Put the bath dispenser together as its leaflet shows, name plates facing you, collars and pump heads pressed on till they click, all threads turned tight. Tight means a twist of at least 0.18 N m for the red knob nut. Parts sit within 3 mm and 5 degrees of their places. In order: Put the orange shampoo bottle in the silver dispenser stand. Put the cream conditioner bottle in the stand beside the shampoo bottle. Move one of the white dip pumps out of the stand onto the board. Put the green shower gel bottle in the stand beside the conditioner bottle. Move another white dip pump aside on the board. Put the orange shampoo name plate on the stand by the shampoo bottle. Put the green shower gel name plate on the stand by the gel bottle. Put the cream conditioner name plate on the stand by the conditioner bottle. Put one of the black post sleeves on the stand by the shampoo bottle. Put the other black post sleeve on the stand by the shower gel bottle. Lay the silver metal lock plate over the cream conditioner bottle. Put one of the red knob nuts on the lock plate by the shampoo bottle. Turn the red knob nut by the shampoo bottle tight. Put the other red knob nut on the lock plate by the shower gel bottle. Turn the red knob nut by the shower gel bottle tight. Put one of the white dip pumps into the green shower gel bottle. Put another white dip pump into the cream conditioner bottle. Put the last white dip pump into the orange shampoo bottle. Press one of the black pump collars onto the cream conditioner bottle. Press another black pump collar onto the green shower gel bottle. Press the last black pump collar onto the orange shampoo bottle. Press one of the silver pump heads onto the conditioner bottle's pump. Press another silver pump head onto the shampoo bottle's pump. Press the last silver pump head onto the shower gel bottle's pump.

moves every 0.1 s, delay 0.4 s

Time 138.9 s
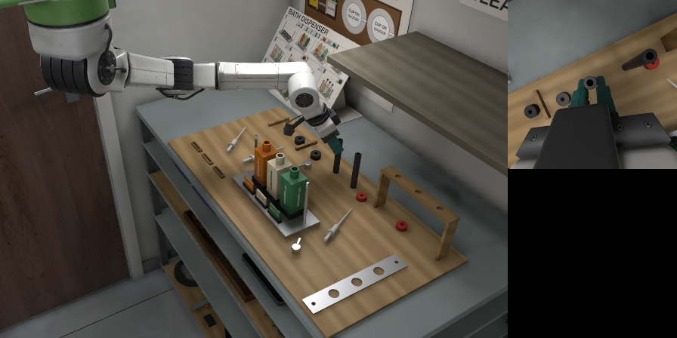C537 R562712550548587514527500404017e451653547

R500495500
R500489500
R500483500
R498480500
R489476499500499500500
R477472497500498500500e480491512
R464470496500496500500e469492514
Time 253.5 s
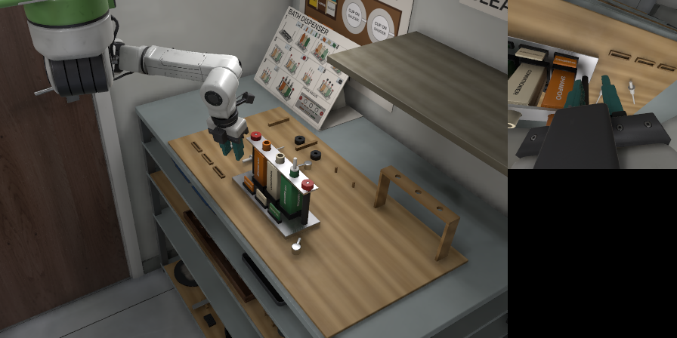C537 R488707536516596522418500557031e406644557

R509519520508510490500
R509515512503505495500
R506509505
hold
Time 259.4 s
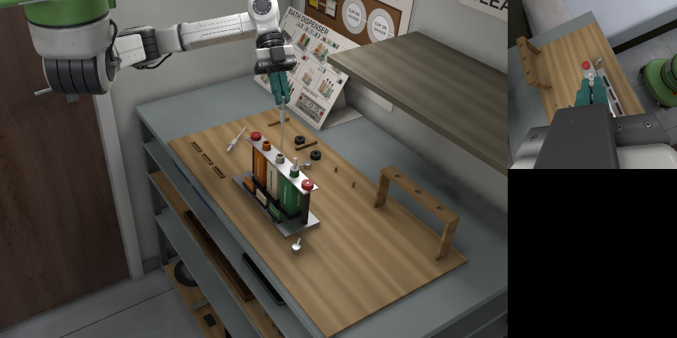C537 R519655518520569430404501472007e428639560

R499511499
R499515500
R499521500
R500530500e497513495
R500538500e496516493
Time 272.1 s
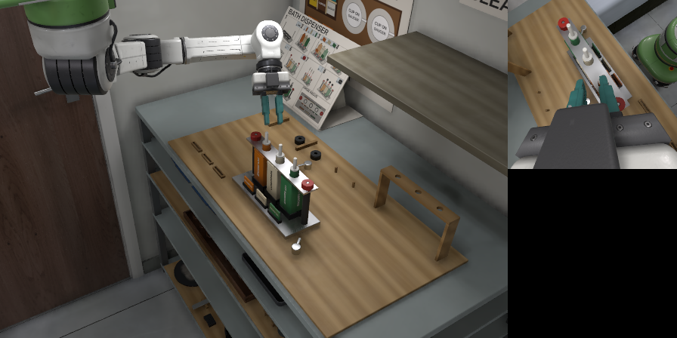C537 R517683537511574433401500484029e430643558

R526527529510471507500
R525527529509471508500
R524529527508471509500
R523530525507471510500
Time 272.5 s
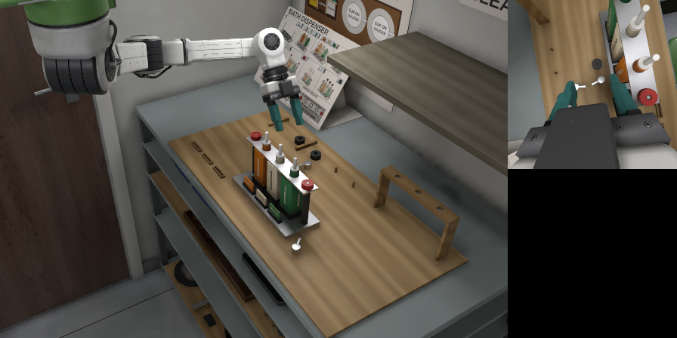C537 R529694549529584454416500446056e431644557

R521530521506473510500
R517530517505477509500
R512525510503485506500e527500490
R507520504
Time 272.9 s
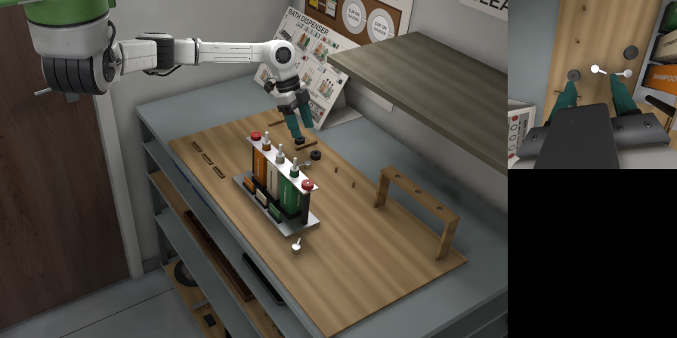C537 R539706561533592478445499417056e440641557

R504511501501498501500
hold
hold
hold
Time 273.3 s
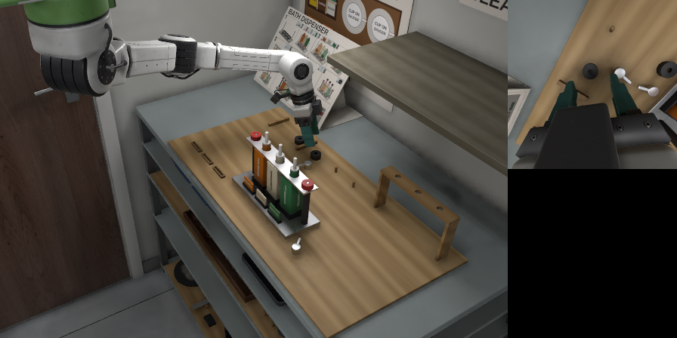C537 R547718568525596493474500404056e454641552

R501507500
R503514500
R505520499
R505521499
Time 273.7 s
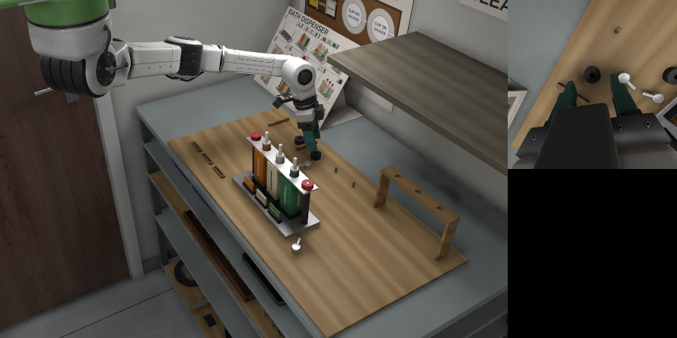C537 R548720568525597494475500403056e456642551

R505518499
R503513499
R502506499
R500502500
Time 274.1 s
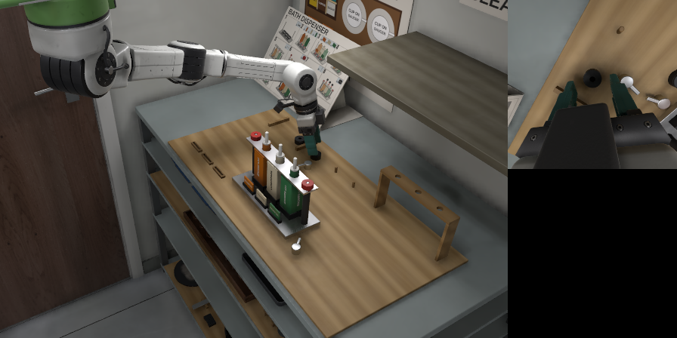C537 R549726568525597494475500403056e459644548

hold
R500500500500500500467
hold
hold
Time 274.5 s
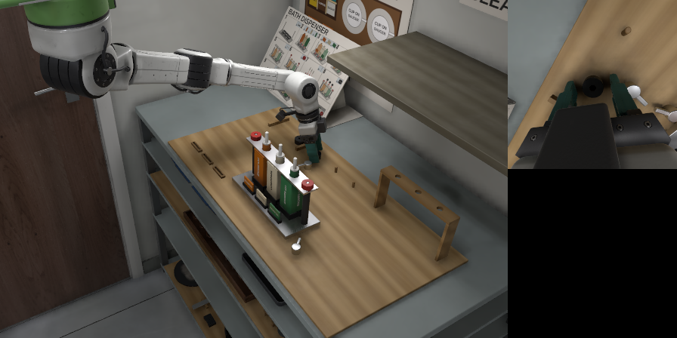C537 R550731568525597494475500403056e463647545

hold
hold
hold
hold
hold
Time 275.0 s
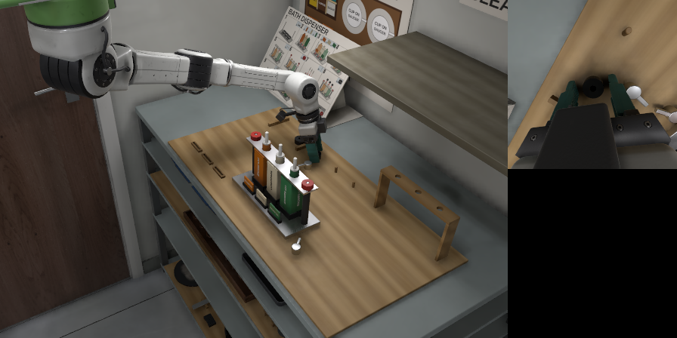C537 R550732568525597494475500403047e463647545

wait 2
R500493500
R499487499
R496479494500499499500
R492473486500497500500e478487517
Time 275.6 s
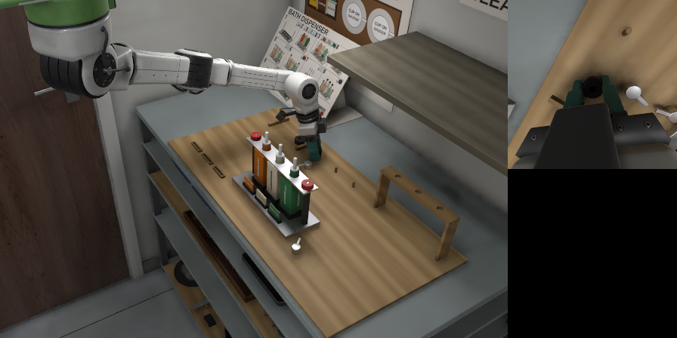C537 R550732568525597494475500403032e463647545

R486468476500493500500e472481521
R481466468499490500500e469480521
R478465465499489500500e470480519
R478464464499488501500
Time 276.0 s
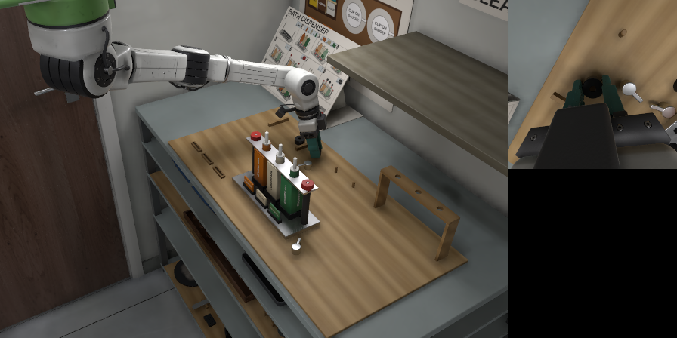C537 R550727567525597494476500403032e460646548

R478464463499488501500
R478464463499488501500
R478465463499488500500
R478465463500488500500e491479507
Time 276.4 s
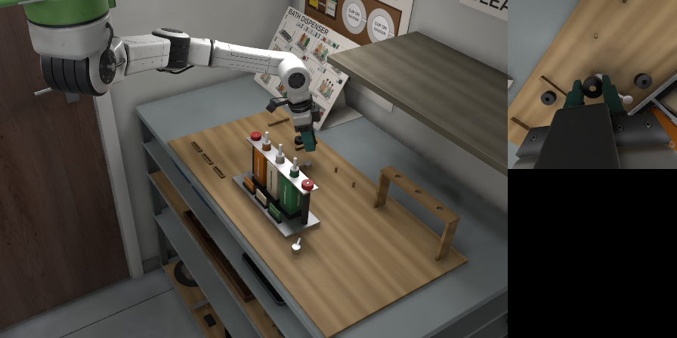C537 R543713555526596498488501401032e447637556

R478464464500488501500e496476506
R479465464499488501500
R480469466499489501500
R482475470500491500500
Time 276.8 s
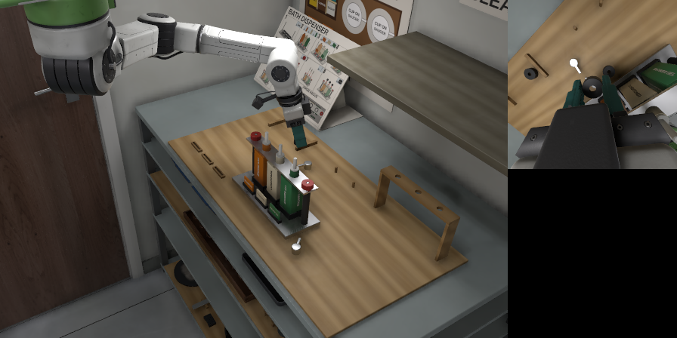C537 R533698540526596502506500400032e439630561

R487487477500494500500
R492497484
R496501491
hold
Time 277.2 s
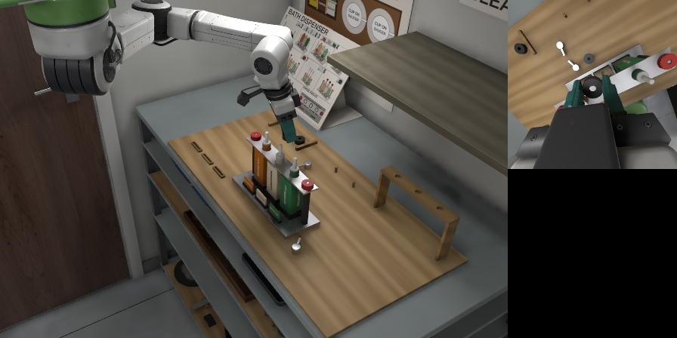C537 R524684525525597506523500403032e438622562

hold
hold
R499506500
R498512500e498503500
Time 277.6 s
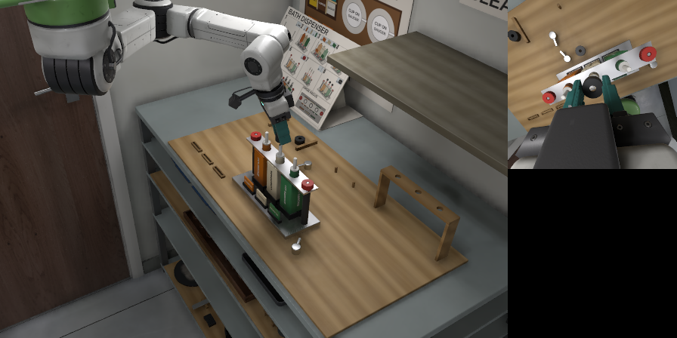C537 R520681518525597507528500404032e439621562

R498513500
R499511500
R500510500
R500510500500500499500
